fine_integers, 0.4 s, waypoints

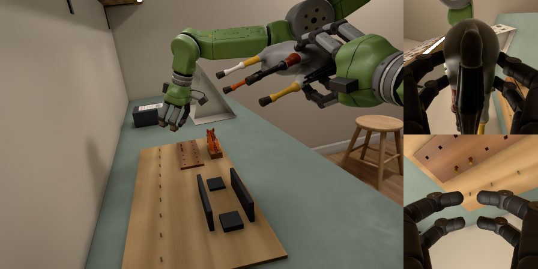R 630 -454 101, 29 -22 -93, 62 78 1, 14, tips 18 -15 131, 18 15 130, -18 15 131, -18 -15 131. L 416 -94 290, -11 -99 2, -22 0 -97, 58, tips 19 37 146, 18 -37 146, -18 -35 146, -18 36 146. Base. Camera 733 260 359, -24 -89 -38, -94 31 -12
63015,-45369,10116,9230,26267,-1645,1415,1817,-1536,13061,1842,1479,13045,-1842,1486,13069,-1842,-1524,13080,41589,-9392,29011,1186,-20416,20608,5806,1862,3712,14587,1842,-3694,14620,-1842,-3548,14630,-1842,3606,14643,0,0,0

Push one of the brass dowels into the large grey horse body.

63019,-45361,10170,9206,26260,-1644,1455,1818,-1553,13072,1842,1535,13068,-1842,1526,13112,-1842,-1584,13108,38917,-10793,28528,4343,-18413,19512,4315,1843,773,13733,1842,545,13038,-1842,729,12962,-1842,-767,12973,13,-9,-2
